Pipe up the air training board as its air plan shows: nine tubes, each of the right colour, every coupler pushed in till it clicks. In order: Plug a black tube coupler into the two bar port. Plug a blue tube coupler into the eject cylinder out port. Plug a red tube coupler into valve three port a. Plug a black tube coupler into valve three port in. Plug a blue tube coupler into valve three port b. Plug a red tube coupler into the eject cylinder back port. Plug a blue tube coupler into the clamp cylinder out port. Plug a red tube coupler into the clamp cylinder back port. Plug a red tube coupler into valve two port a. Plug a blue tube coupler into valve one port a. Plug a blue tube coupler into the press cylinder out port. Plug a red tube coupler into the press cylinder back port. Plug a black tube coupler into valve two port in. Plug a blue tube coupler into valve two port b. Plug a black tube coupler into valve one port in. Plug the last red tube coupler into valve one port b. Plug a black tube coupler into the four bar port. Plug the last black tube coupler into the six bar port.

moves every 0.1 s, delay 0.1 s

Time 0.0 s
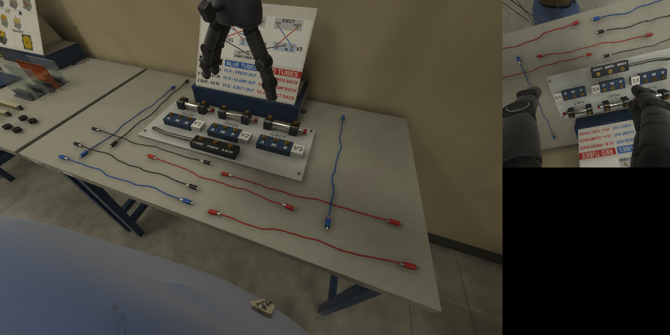C549 R491558366500600499421500561152t500408677i515590678m485590678e582468306 E537549

R499499499
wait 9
R500498499
R500495499e501497501
R499491499e501493501
R499488499e501489501
R499485499e501486501
R499480499e501483501
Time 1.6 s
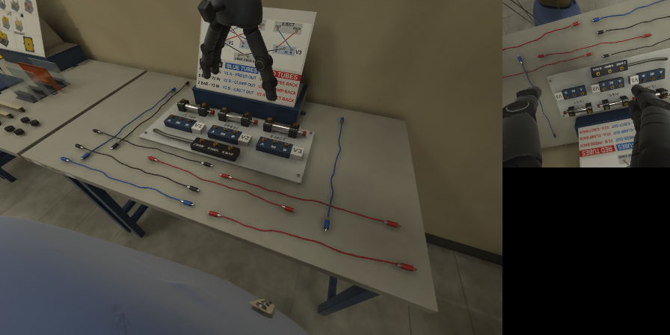C549 R491558366500600499421500561152t500408677i515590678m485590678e583468306 E537549

R499477499e500480500
R499475499e500479499
R499474499e500479499
R500477499e500480500
R500479499e501481501
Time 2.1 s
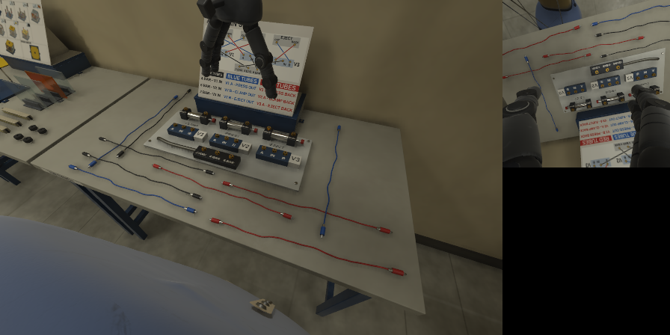C549 R491556366500600499421500561152t500408677i515590678m485590678e582467306 E537549

R499478499e501481501
R499479499e501481501
R499480499e500481501
R499478499e500480500
R499478499e501481501
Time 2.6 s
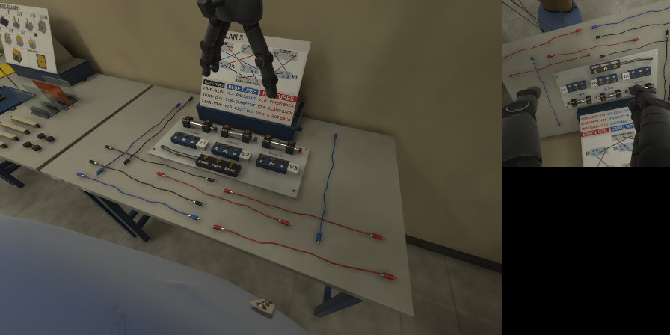C549 R491556366500600499421500561152t500408677i515590678m485590678e582467306 E537549

R499480499e501482502
R499479499e501481501
R499479499e501480500
R499477499e501480500
R499478499e501481501
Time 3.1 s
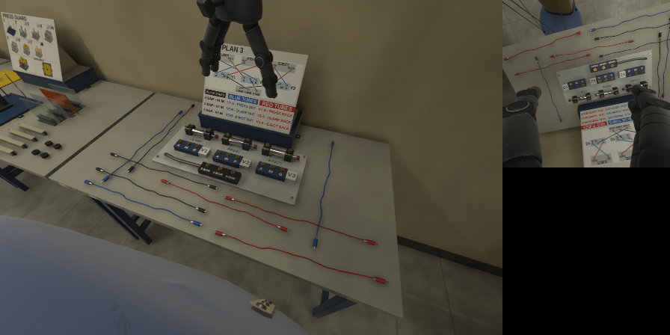C549 R491556366500600499421500561152t500408677i515590678m485590678e582467305 E537549

R499479499e501481501
R500480499e501481501
R500479499e501481501
R499479499e501481501
R499478499e500480501
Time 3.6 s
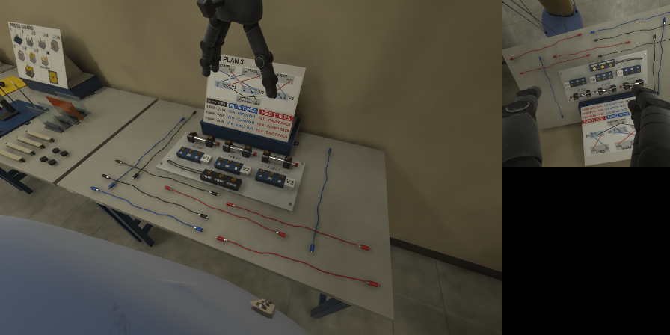C549 R491556366500600499421500561152t500408677i515590678m485590678e582467305 E537549

R499478499e501480500
R499478499e501480500
R499478499e501481501
R499478499e501481501
R499480499e501481501
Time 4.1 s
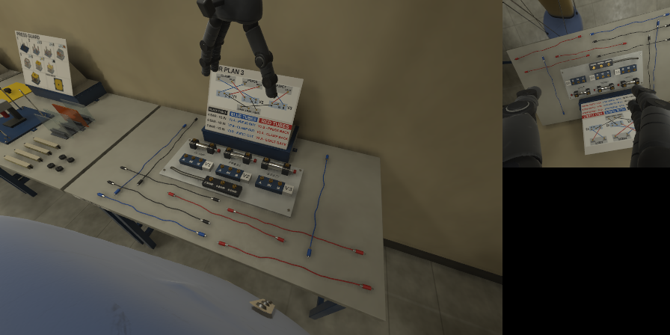C549 R491556366500600499421500561152t500408677i515590678m485590678e582467305 E537549

R499480499e501481501
R499478499e501481501
R499477499e501480500
R499478498e501480500
R499480498e501481501
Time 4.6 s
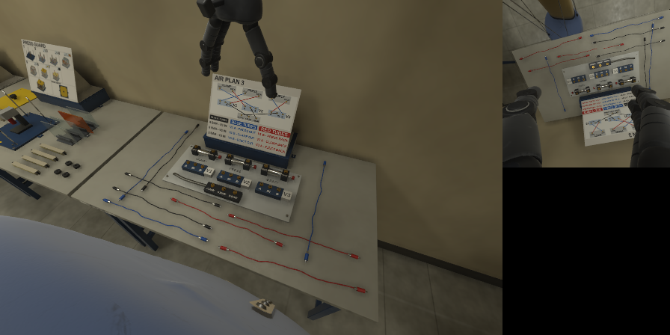C549 R491556366500600499421500561152t500408677i515590678m485590678e582467305 E537549

R499481499e502482502
R499484499e502483503
R499488499e502488502
R500492499e501493501
R500495499
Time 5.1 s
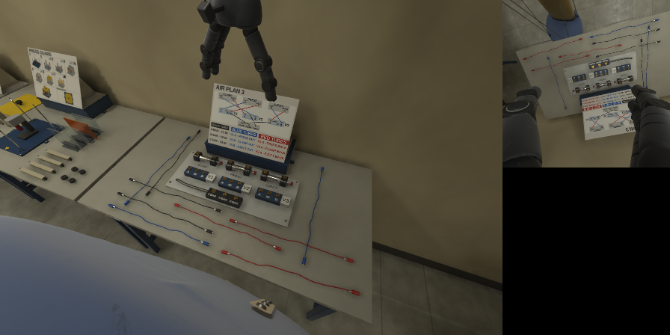C549 R491558366500600499421500561152t500408677i515590678m485590678e582468306 E537549

hold
hold
hold
B500501500
B499504501
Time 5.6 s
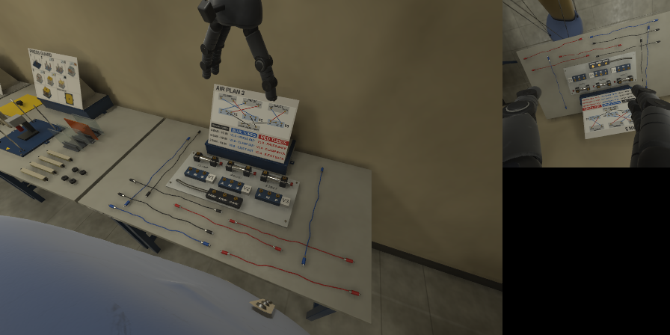C549 R491558366500600499421500561152t500408677i515590678m485590678e582468306 E537549

B496510503
B494518505
B492524507
B490530509
B488537511
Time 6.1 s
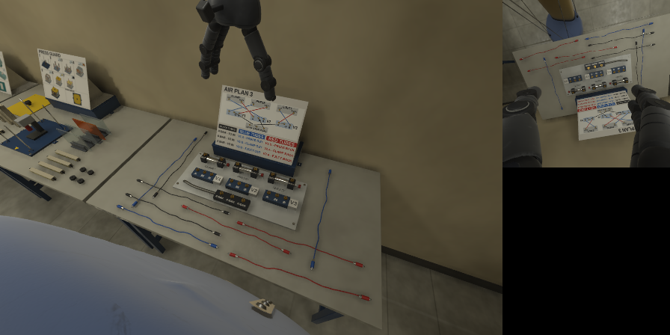C549 R490558366500600499421500561152t500408677i515590678m485590678e583468306 E537549

B487542513
B485547514
R499499499 B483551515
B481555517
B480560518
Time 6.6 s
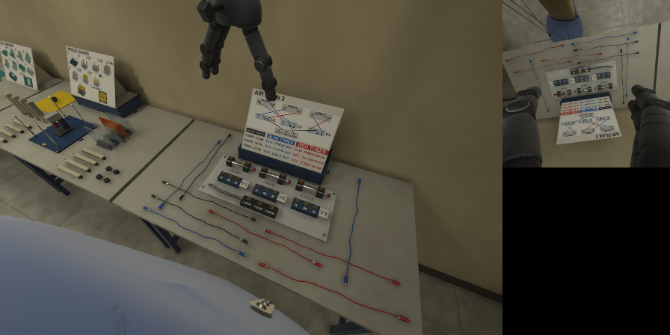C549 R491558366500600499421500561152t500408677i515590678m485590678e585468304 E537549

B480561518
B479564519
B478565520
B478565520
B478565519
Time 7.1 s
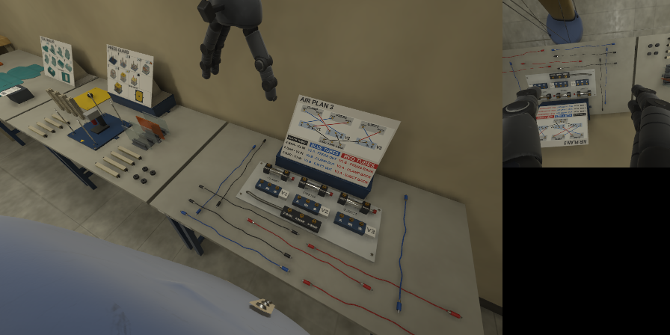C549 R491558366500600499421500561152t500408677i515590678m485590678e586467304 E537549

B478564519
B479563519
B480560518
B481558517
B482554516
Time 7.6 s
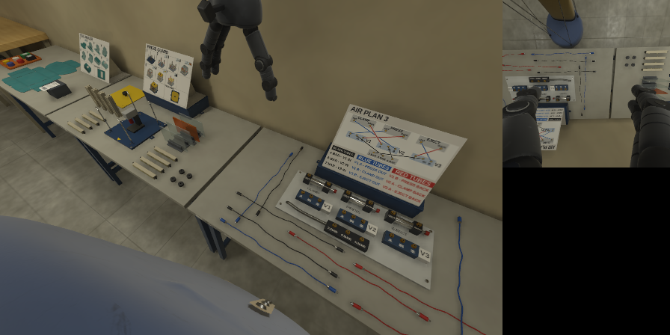C549 R491558366500600499421501561152t500408677i515590678m485590678e586467304 E537549

B483549515
B485545514
B487540512
B489534510
B491528508
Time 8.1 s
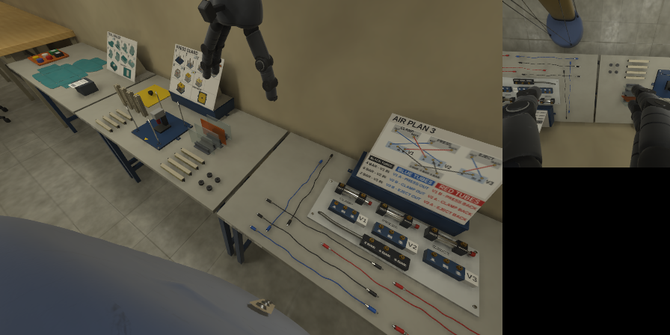C549 R491558366500600499421501561152t500408677i515590678m485590678e585468304 E537549

B493521506
B496514504
B498508502
hold
hold
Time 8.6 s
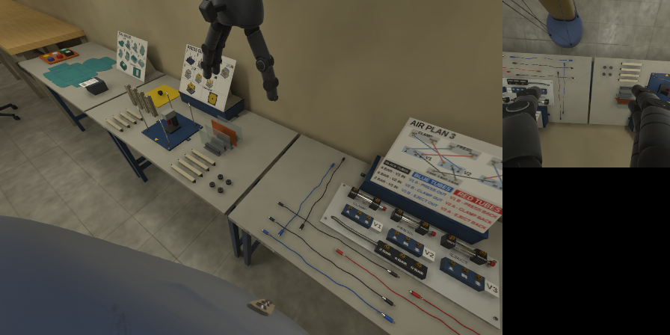C549 R492558366500600499421501561152t500408677i515590678m485590678e584468305 E537549

hold
hold
hold
E492501
E470502
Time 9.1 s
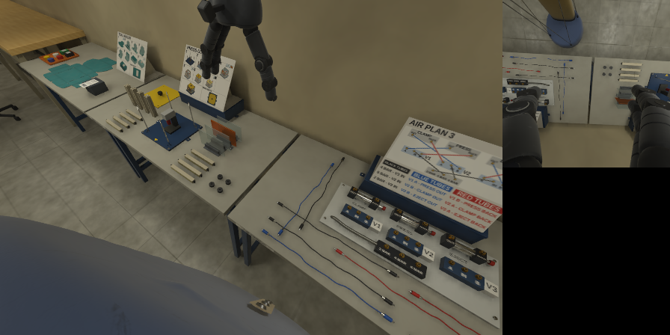C549 R491558366500600499421500561152t500408677i515590678m485590678e582468306 E537549

E438504
E406507
E380509
E368510
E370510
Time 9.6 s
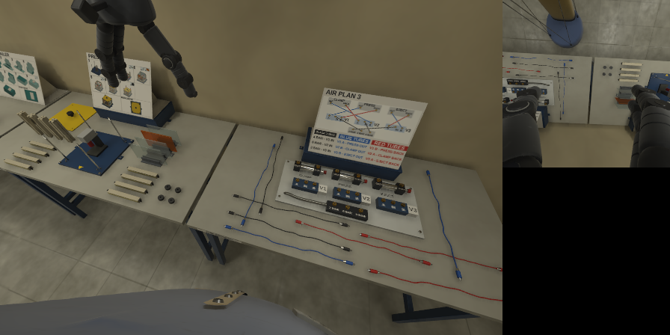C551 R436557351500600499403500523152t500408677i515590678m485590678e544467334 E513551

E387508
E417506
E452503
hold
hold
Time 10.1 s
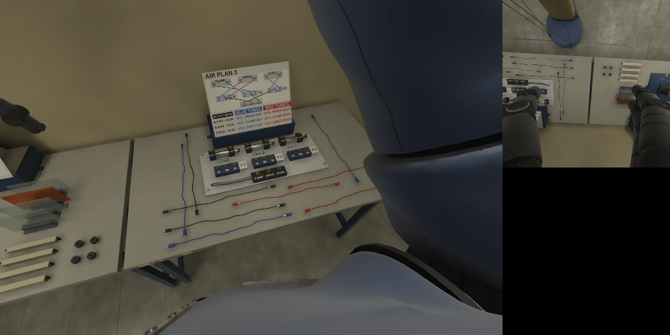C553 R386556307501600499404500473152t500408677i515590678m485590678e489466343 E484553

hold
hold
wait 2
R501509505t500506500i500494500m500494500e504498501
R502521512t500512500i500488500m500488500e507495501
R503530519t500511500i500489500m500489500e510491499
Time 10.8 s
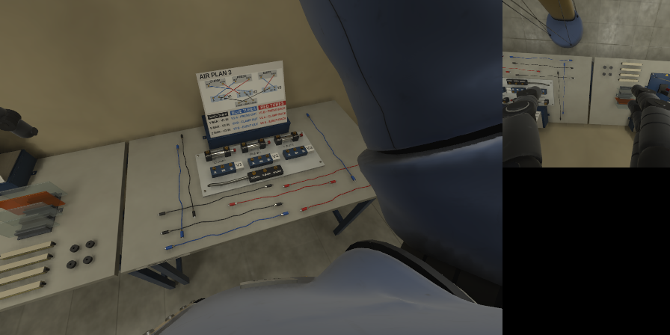C553 R385558306501600499404501472152t500410677i515589678m485589678e488466343 E484553

R503537526t500509499i500490499m500490499e511490498
R505543534t500507499i500490499m500490499e510504510
R506545540501500502500t500506500i500489500m500489500e507520523
R506547545t500506500i500488500m500488500e507527528
R506545546501500502500t500507500i500488500m500488500e506527526
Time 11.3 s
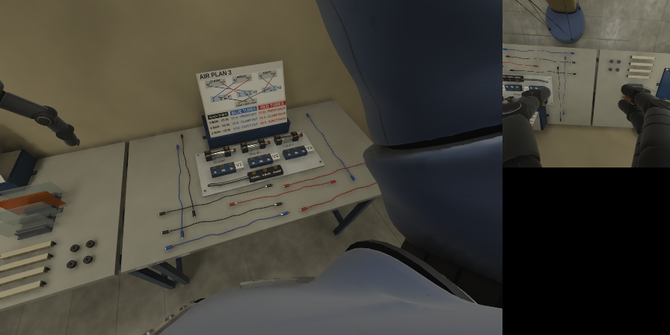C553 R387580323501600500404501472122t500426677i515570678m485570678e492466347 E484553

R506544545502500502500t500508500i500488500m500488500e506527524
R506542545t500508500i500488500m500488500e506527523
R506541546503500502500t500508500i500488500m500488500e506527522
R506540548503500502500t500509500i500488495m500488495e506529522
R506538546503500502500t500510500i500488489m500488489e506533523
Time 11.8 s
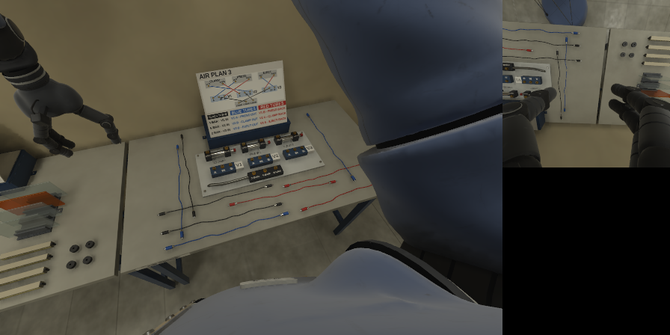C553 R390604348498600502404499472092t500437677i515551678m485551678e495480359 E484553

R505536545t500510500i500487483m500487483
R505535545503500502500t500510499i500489487m500489487
R506537548503500502500t500511492i500490493m500490493
R506537549503500502500t500512486i500490498m500490498e502527513
R506537551503500502500t500512484i500495500m500495500e502527512
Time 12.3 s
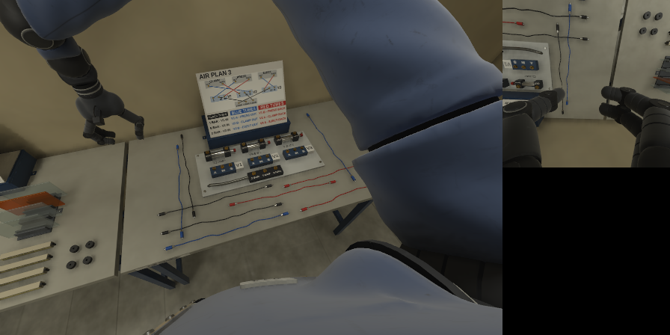C553 R393626375496600505404497471056t500453674i515531660m485531660e499497369 E484553

R506537551503499502500t500511489i500495500m500495500e502531513
R506537551503499502500t500509495i500497500m500497500e501532512
R506537552503499502500t500507499i500497500m500497500e498532510
R505537552503499502500t500505500e497534509
R505537551503499502500t500506500e495537508
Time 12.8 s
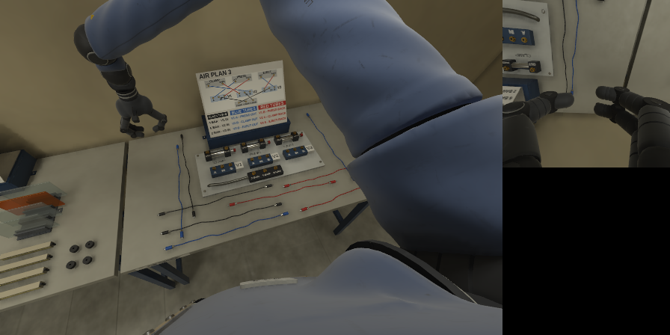C553 R396647403493599508405496470031t500470658i515523660m485523660e499512375 E484553

R505538550504499502500i500499499m500499499e496545509
R505538550t500500501i500499500m500499500e496550508
R506539550503499501500t500500499e494557506
R505539548t500501500e492558503
R505541546e484560497
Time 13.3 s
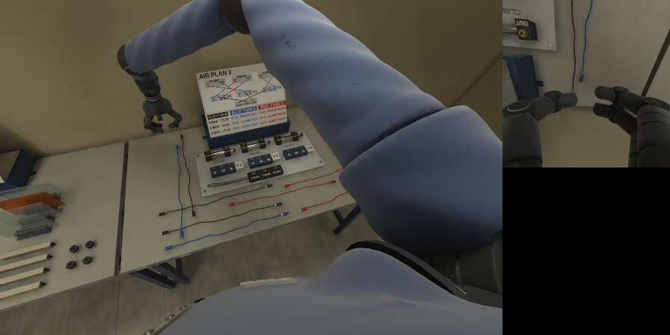C553 R400669432491599511405495468025t500475659i515522660m485522660e498535379 E484553

R504540541502500501500e480562492
R503538534i500501500m500501500e476558486
R503535525e474552481
R501534515e473552478
R501525508503500500500e477542481
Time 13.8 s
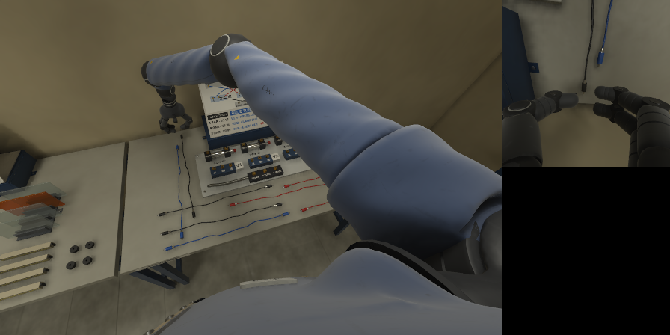C553 R402691453490599511406494467024t500476659i515523660m485523660e488564374 E484553

R500519502e480532483
R500511499e486520487
Re489511492
hold
hold
